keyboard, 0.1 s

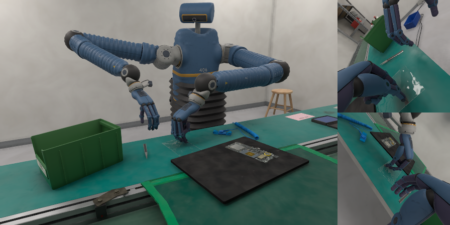R -106 302 888, 0 100 0, 57 0 -82, 93, tips 15 -13 141, 23 95 142, 6 95 142, -10 96 137. L 42 339 782, 0 100 0, 87 0 49, 0, tips 17 -32 144, 17 -49 138, 6 -35 80, -9 -32 67. Camera 358, -1 28 96, 100 5 0

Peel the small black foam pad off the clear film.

R> x1 L> a2 s1 z10
